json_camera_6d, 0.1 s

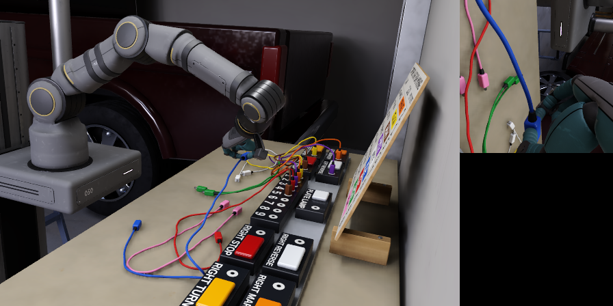R 38 9 943, 39 50 77, -89 -1 46, 3, tips 15 28 90, 16 49 92, 5 38 52. Base. Camera 432, 6 -95 -29
{"arm": {"position": [0.038, 0.009, 0.943], "rotation": [-0.245, 0.863, -0.441, -0.886, -0.014, 0.463], "gripper": 0.003, "thumb": [0.015, 0.028, 0.090], "index": [0.016, 0.049, 0.092], "middle": [0.005, 0.038, 0.052]}, "base": [0.000, 0.000, 0.000]}

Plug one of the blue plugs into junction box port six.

{"arm": {"position": [0.038, 0.009, 0.945], "rotation": [-0.245, 0.863, -0.443, -0.886, -0.014, 0.463], "gripper": 0.000, "thumb": [0.016, 0.035, 0.087], "index": [0.017, 0.040, 0.087], "middle": [0.005, 0.038, 0.052]}, "base": [0.000, 0.054, 0.001]}
